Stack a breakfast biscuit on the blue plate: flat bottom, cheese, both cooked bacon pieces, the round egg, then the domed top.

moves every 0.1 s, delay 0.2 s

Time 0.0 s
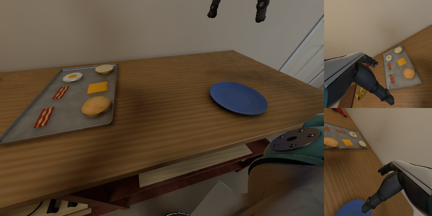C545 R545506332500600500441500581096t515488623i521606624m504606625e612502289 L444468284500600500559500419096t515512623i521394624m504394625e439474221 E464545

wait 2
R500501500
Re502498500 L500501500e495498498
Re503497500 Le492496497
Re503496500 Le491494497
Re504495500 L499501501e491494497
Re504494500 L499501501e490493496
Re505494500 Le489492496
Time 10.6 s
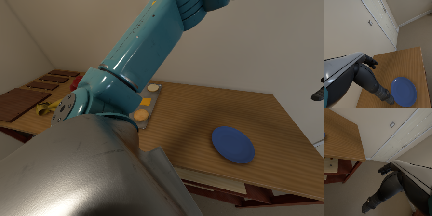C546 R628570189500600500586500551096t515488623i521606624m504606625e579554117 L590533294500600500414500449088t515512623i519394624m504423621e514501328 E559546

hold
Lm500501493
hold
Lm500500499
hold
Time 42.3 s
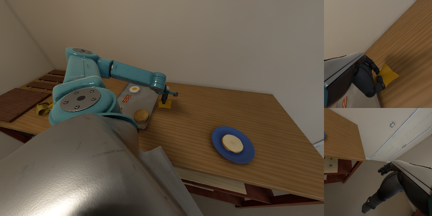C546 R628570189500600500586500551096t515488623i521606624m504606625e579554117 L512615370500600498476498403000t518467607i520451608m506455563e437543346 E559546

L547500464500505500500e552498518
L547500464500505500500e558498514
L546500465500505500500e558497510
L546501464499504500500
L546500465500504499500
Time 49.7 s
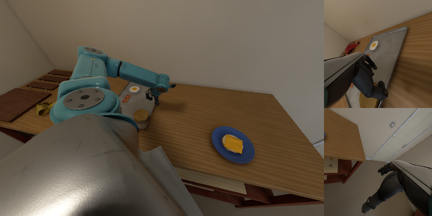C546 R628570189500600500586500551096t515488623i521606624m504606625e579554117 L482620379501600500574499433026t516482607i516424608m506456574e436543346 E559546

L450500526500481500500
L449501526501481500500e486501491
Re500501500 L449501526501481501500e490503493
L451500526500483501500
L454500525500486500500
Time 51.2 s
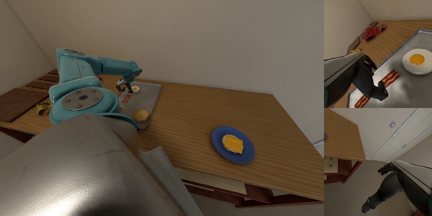C546 R628570189500600500586500551096t515488623i521606624m504606625e580554118 L438622403500600500597500476026t516482607i516424608m506456574e428542341 E559546

L498527501
L499522500
L500516500
hold
L500502500
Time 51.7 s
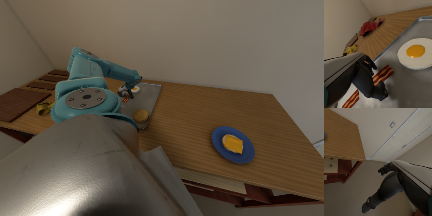C546 R628570189500600500586500551096t515488623i521606624m504606625e580554118 L437635403500600500597500478026t516482607i516424608m506456574e435544345 E559546

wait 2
Lt501495500i500505501
Li500505500
Li501505500
Li500505500
Li500505500
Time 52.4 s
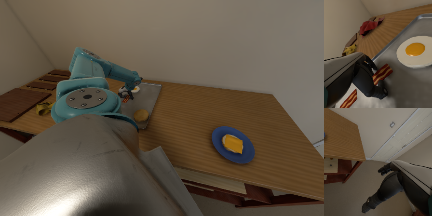C546 R628570189500600500586500551096t515488623i521606624m504606625e580554118 L437635403500600500597500478020t517478607i517429608m506456574e435544345 E559546

Lt500498499i500505500
L500501500t501497500i501505500
Lt501496500i501505500
Lt501496500i501505500
Lt500496500i500505501
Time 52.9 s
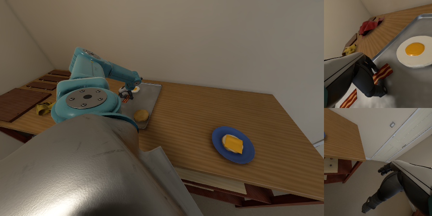C546 R628570189500600500586500551096t515488623i521606624m504606625e580554118 L437635403500600500597500478014t517475606i518436607m506456574e435544345 E559546

Lt500496500i500505500
Lt500496500i500505500
Lt500496500i501505500
Lt500496500i500505501
Lt500496500i500504500
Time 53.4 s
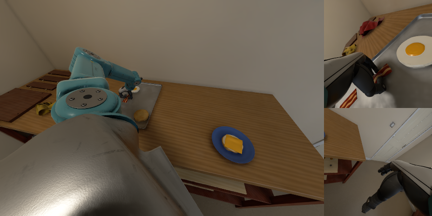C546 R628570189500600500586500551096t515488623i521606624m504606625e580554118 L437635403500600500597500478004t518469607i519443608m506456574e435544345 E559546

Lt500496500i500505500
Lt500496500i501505499
Lt500496500
Lt500500499i500501499
Lt500497498i500504498m500500499
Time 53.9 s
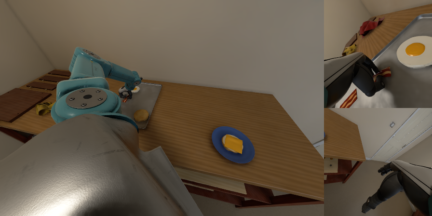C546 R628570189500600500586500551096t515488623i521606624m504606625e579554118 L437635403500600500597500478000t517464607i519448608m507456574e435544345 E559546

Lt501495497i501506497m500500497
hold
Lm500500497
Lm500500497
Lm500500497
Lm500500497
L501499500m500500497
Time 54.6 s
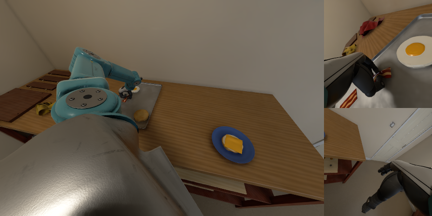C546 R628570189500600500586500551096t515488623i521606624m504606625e580554118 L437635403500600500597500478000t518464607i519449608m507456569e435544345 E559546

L501497500m500500497
L500493500m500500497
L499489500m500500497
L499486500m500499498
L500486500
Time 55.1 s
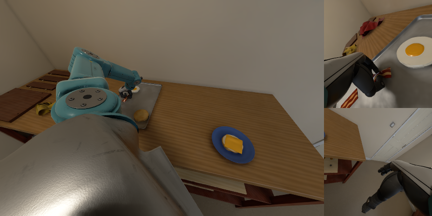C546 R628570189500600500586500551096t515488623i521606624m504606625e580554118 L437633403500600500597500477000t518464607i519449608m507456565e433543344 E559546

L500488500m500499499
hold
hold
hold
hold
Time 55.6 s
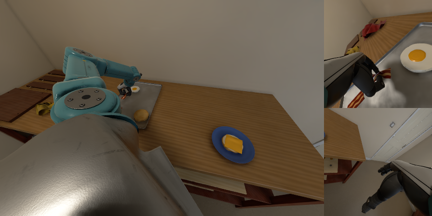C546 R628570189500600500586500551096t515488623i521606624m504606625e580554118 L437628403500600500597500477000t518464607i519449608m507455563e431543343 E559546

L500500500
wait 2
L503488498
L509476495
L522474487
L535480480500501500500
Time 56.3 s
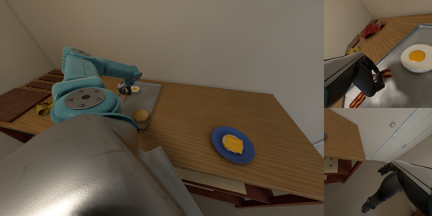C546 R628570189500600500586500551096t515488623i521606624m504606625e580554117 L438623402500600500597500478000t518464607i519449608m507455563e428542341 E559546

L544489475500507500500e499501500
L547496472500513500500e502502501
L548499471499517500500e506502503
L549500471499518500500e510501506
L549501472499519500500
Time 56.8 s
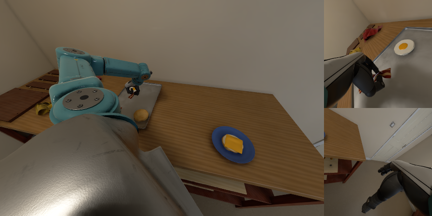C546 R628570189500600500586500551096t515488623i521606624m504606625e580554117 L460617389500600500593501462000t518464607i519449608m507455563e428542341 E559546

L548501471499519500500
L548500471500519499500
L548500471500519499500
L548500472499518500500
L549500472499518500500
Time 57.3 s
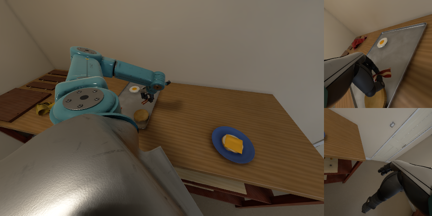C546 R628570189500600500586500551096t515488623i521606624m504606625e580554118 L485618374500600501575500433000t518464607i519449608m507455563e437543346 E559546

L549500472499519500500e536501514
L548500471500519499500
L548499472500519499500
L548500471499518500500
L548500471499518500500
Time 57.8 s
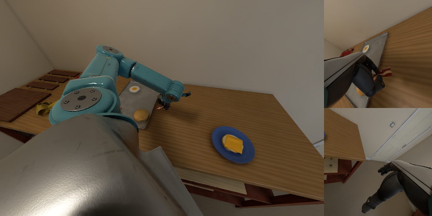C546 R628570189500600500586500551096t515488623i521606624m504606625e580554118 L510617359500600500548500412000t518464607i519449608m507455563e457544353 E559546

L548501471500519500500
L548500472500519500500
L548500472500519499500e545500497
L548500471499519499500
L548500471499519500500
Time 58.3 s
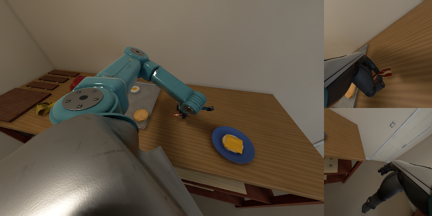C546 R628570189500600500586500551096t515488623i521606624m504606625e580554117 L535617344500600500517500401000t518464607i519449608m507455563e481546354 E559546

L548500472500518500500
L548500472500518499500e540500487
L549499471500519499500e539497485
L548499472500519499500
L548500472500519499500
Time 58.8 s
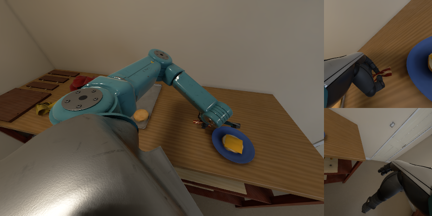C546 R628570189500600500586500551096t515488623i521606624m504606625e580554117 L560618329500600500483500401000t518464607i519449608m507455563e503546347 E559546

L548500472499518500500
L546500472500516500500e532500478
L544500473500513499500e530499477
L536500478
L527500484499503499500
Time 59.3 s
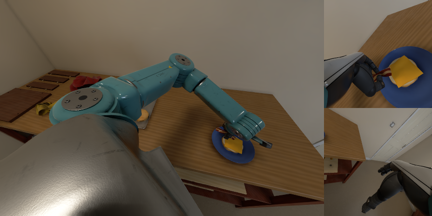C546 R628570189500600500586500551096t515488623i521606624m504606625e580554118 L584618314499600500455500411000t518464607i519449608m507455563e520547336 E559546

L514500492
L505499497
hold
hold
hold
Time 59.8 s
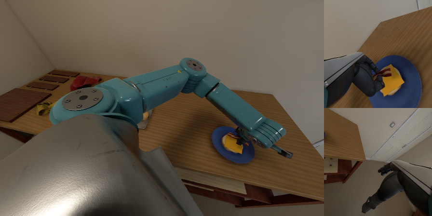C546 R628570189500600500586500551096t515488623i521606624m504606625e580554118 L592618309500600499453500412000t518464607i519449608m507455563e525548331 E559546

hold
hold
hold
hold
hold
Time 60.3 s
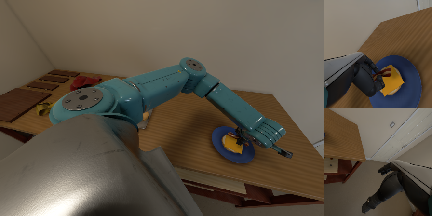C546 R628570189500600500586500551096t515488623i521606624m504606625e580554118 L592618310500600499453500412000t518464607i519449608m507455563e525548332 E559546

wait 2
L500508501
L500516501
L500521500
L500520500
L500517500
L500512500
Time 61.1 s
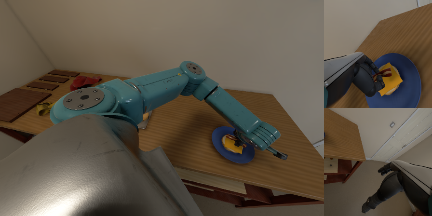C546 R628570189500600500586500551096t515488623i521606624m504606625e580554118 L592624310500600500453500412000t518464607i519449608m507455563e525552331 E559546

L500507500
Le502498499
hold
hold
hold
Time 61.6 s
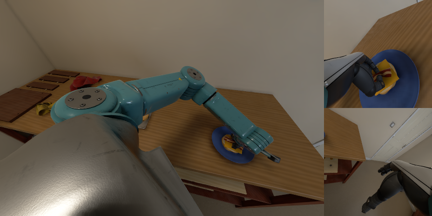C546 R628570189500600500586500551096t515488623i521606624m504606625e580554118 L592628310500600500453500412000t518464607i519449608m507455563e526553330 E559546

hold
hold
hold
L500499500t500496498i501503497m500500501
Lt499502499i499495499m500499503
L500498500t499508501i498486500m499499507
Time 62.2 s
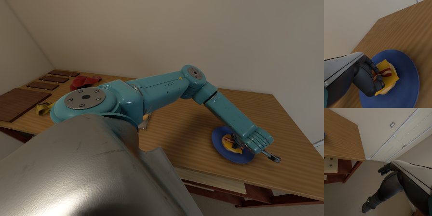C546 R628570189500600500586500551096t515488623i521606624m504606625e580554118 L592628310500600499453500412000t518464607i519449608m507455563e526553330 E559546

Lt500509501i498484500m499502510
L500499500t500508501
L500499500m500501504
Lt500502499m500500502
hold
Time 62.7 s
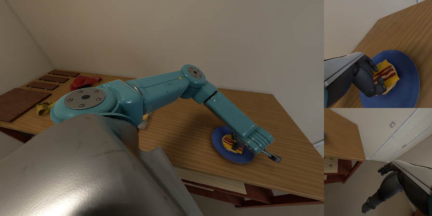C546 R628570189500600500586500551096t515488623i521606624m504606625e580554118 L592628310500600499453500412014t517473607i517432608m506457573e526553330 E559546

hold
hold
L495484502t499506501i499495500
L487470504t499507501i499493500
L472471510501498500500t499506500
L458483515500495501500e474486524
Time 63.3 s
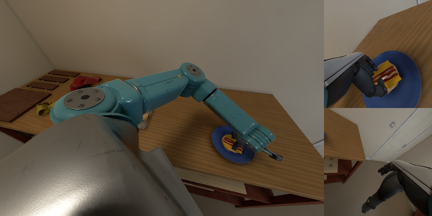C546 R628570189500600500586500551096t515488623i521606624m504606625e579554118 L589621311501600500453500412022t517479607i517427608m506457574e523549333 E559546

L451493518500489501500
L450499518500483501500
L450502517500480501500
L450502517500480501500
L450502518500480501500e471502514
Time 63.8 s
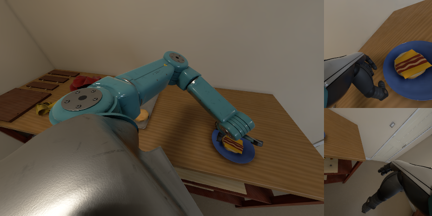C546 R628570189500600500586500551096t515488623i521606624m504606625e579554118 L566617319501600500472500404026t516482606i516424608m506457574e509547344 E559546

L450502518500480501500e470501513
L450502518500480501500e468502512
L450503517500480501500e466503511
L450502517500480501500e463502510
L451501517500480501500e461501508
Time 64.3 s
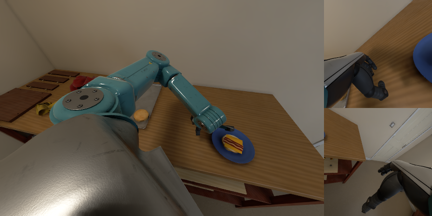C546 R628570189500600500586500551096t515488623i521606624m504606625e579554118 L540618328500600500507500400026t516482606i516424608m506457574e492548351 E559546

L451501517500480500500e459499506
L451501518500480500500
L451502518500480501500
L451502518500481501500
L451501517500481501500
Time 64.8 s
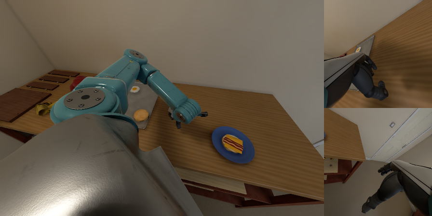C546 R628570189500600500586500551096t515488623i521606624m504606625e580554118 L514618338501600499542499409026t516482606i516424608m506457574e470548354 E559546

L450501517500480501500
L451501517500480501500
L451501517500481500500
L451501517501481500500
L451501518501480501500
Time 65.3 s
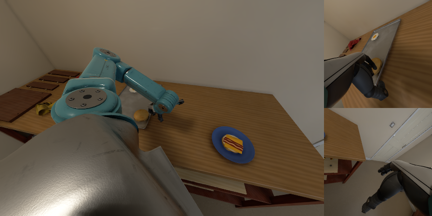C546 R628570189500600500586500551096t515488623i521606624m504606625e579554118 L489619347500600499571499429026t516482606i516424608m506457574e443545349 E559546

L451501518500480501500
L451501517500481500500e460493474
L451501517500481500500e465495473
L451501517500480500500e470495474
L451501518500480501500e474495476
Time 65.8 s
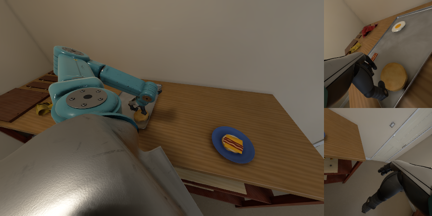C546 R628570189500600500586500551096t515488623i521606624m504606625e580554118 L463619356500600500591499458026t516482606i516424608m506457574e422540336 E559546

L451501518501481501500
L451501517501483501500
L453501516500485500500
L459500514500491500500
L468500512
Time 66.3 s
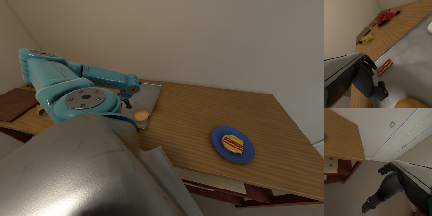C546 R628570189500600500586500551096t515488623i521606624m504606625e580554118 L438620365500600499599500490026t516482606i516424608m506457574e412538326 E559546

L482500507
hold
hold
hold
hold
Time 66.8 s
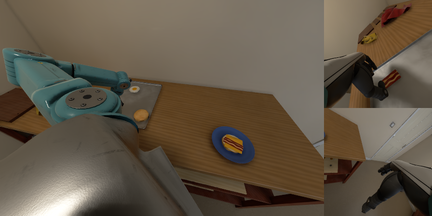C546 R628570189500600500586500551096t515488623i521606624m504606625e579554118 L429620368500600500600500492026t516482606i516424608m506457574e409537322 E559546

L500513501500503500500
L500526502500506500500
L500531501500505500500e507506510
L499528500e508509510
L500522500
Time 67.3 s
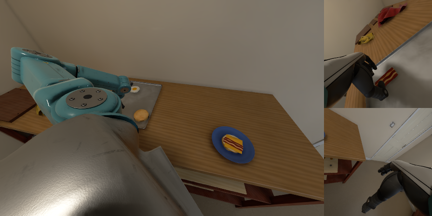C546 R628570189500600500586500551096t515488623i521606624m504606625e579554117 L429629369500600500599500487026t516482606i516424608m506457574e412538325 E559546

L500516500
L500508500
hold
L500501500
hold
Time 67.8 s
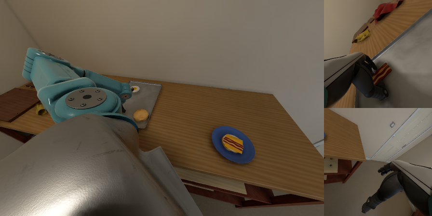C546 R628570189500600500586500551096t515488623i521606624m504606625e580553118 L429635369500600500599500486026t516482606i516425607m506457574e414539329 E559546

hold
Lt500495500i500505501
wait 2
Li501505500
Li501505500
Lt500501500i500505500
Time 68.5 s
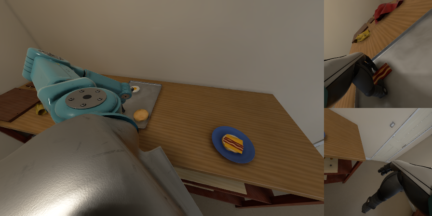C546 R628570189500600500586500551096t515488623i521606624m504606625e580554118 L429635369500600500599500486018t516477606i517430607m506457574e414539329 E559546

Lt500505500i500504500
Li500504500
Lt500503500i501504501
Li501504501
Li500504500
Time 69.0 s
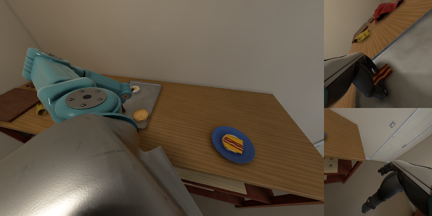C546 R628570189500600500586500551096t515488623i521606624m504606625e580553117 L429635369500600500599500487019t516481606i518436607m506457574e414539328 E559546

Li500505500
Li500505500
hold
Li501505500
Li501505500
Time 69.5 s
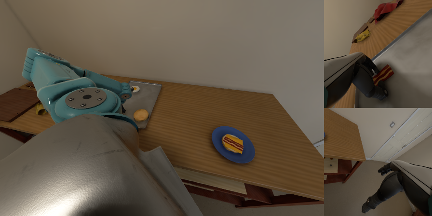C546 R628570189500600500586500551096t515488623i521606624m504606625e580554118 L429635369500600500599500487017t516481606i518442608m506457574e414539328 E559546

hold
Li500505500
Li500505500
hold
Li501504499
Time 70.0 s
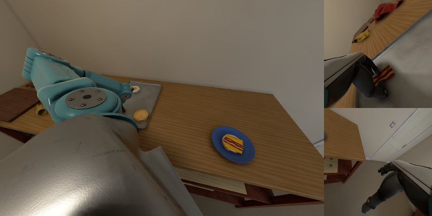C546 R628570189500600500586500551096t515488623i521606624m504606625e580554118 L429635369500600500599500487014t516481606i519448608m506457574e414539328 E559546

Lt500498500i500501500
Lt500495499i500503498m500500498
Lt500494499i500503498m500500497
Lm500500497
Lt501496500i501503499m500500497
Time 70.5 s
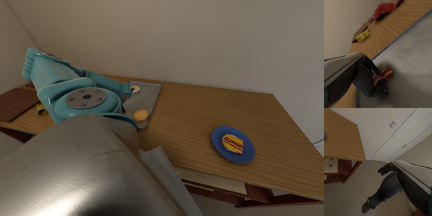C546 R628570189500600500586500551096t515488623i521606624m504606625e580553117 L429635369500600500599500486007t516477606i520452606m506457572e414539328 E559546

Lt501496500i501503499m500500497
Li501503499m500500497
L500498500t501497499m500500497
L500496500m500500497
L500493500m500500497
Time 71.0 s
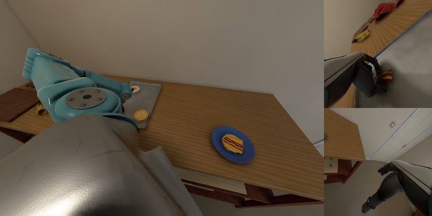C546 R628570189500600500586500551096t515488623i521606624m504606625e580553117 L429635369500600500599500486001t517472606i521455605m506457568e414539328 E559546

L500489500t500498500m500500497
L500487500
L500485500m500499498
L500488500t500498499
Lm500499499
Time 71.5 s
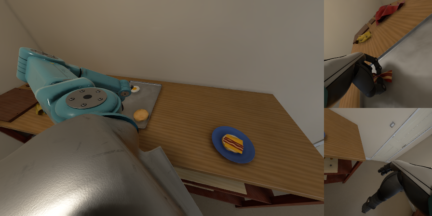C546 R628570189500600500586500551096t515488623i521606624m504606625e580553117 L429629369500600500599500487000t517470606i522455606m506456564e412538326 E559546

hold
hold
hold
hold
hold
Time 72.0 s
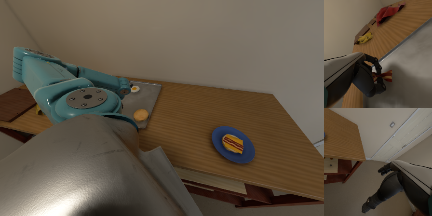C546 R628570189500600500586500551096t515488623i521606624m504606625e580553117 L429628369500600500599500487000t517470606i522455606m506455563e411537325 E559546

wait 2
L503487499
L509476497
L523474492
L538479488500502500500e507504509
L548488486500508500500e511507515
L551496485500515500500
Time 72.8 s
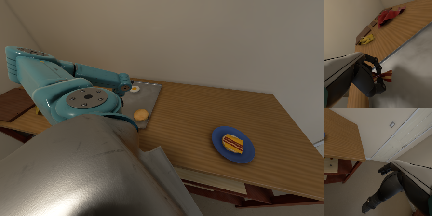C546 R628570189500600500586500551096t515488623i521606624m504606625e580553118 L436619367500600500599500486000t517470606i522455606m506455563e411537325 E559546

L551500484499519500500
L551500484499520500500
L552500484500519500500
L551501484500519500500
L551501484499519500500
